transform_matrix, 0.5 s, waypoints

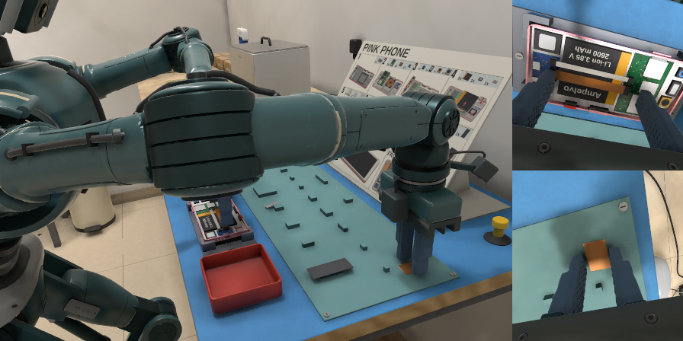R 551 -358 18, 0 0 -100, -5 -100 0, 25. L 328 -113 37, 0 1 -100, -1 100 1, 83. Base. Camera 222 -734 376, 26 88 -40, 95 -31 -9
right matrix: 0.999 -0.052 0.002 0.551 -0.052 -0.999 -0.003 -0.358 0.002 0.002 -1.000 0.018; gripper: 0.025
left matrix: -1.000 -0.011 0.003 0.328 -0.011 1.000 0.007 -0.113 -0.003 0.007 -1.000 0.037; gripper: 0.083
base: 0.000 0.000 0.000

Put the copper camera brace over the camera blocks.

right matrix: 1.000 -0.008 0.003 0.551 -0.008 -1.000 -0.001 -0.368 0.003 0.001 -1.000 0.010
left matrix: -0.939 -0.344 0.003 0.358 -0.344 0.939 -0.005 0.072 -0.001 -0.006 -1.000 0.072; gripper: 0.085
